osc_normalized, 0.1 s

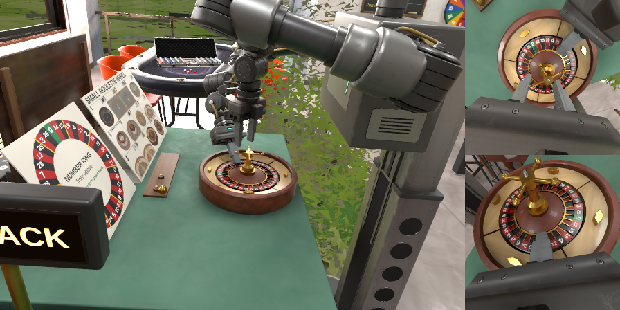R 382 -96 58, -37 64 -67, 87 49 0, 0. L 364 -24 168, 1 0 -100, -67 -75 0, 44. Base. Camera 387 861 557, 1 -89 -45, -100 -4 6

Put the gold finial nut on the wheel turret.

[0.004, 0.001, 0.000, 0.000, 0.000, 0.000, 1.00, 0.121, 0.037, -0.034, 0.000, -0.001, 0.069, 0.20, 0.000, 0.000, 0.000]
